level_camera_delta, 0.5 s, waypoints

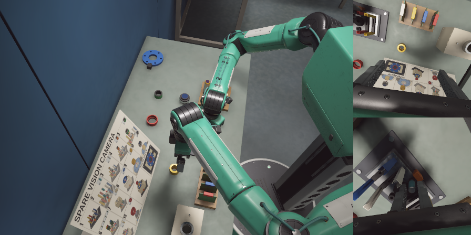R 171 1046 637, 0 100 0, 74 0 -67, 22. L 48 838 417, -1 100 -1, -14 -1 -99, 110. Base. Camera 1115, 3 83 55, 100 -3 0

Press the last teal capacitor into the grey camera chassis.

R504432545500500500506 L500500500 B500500500
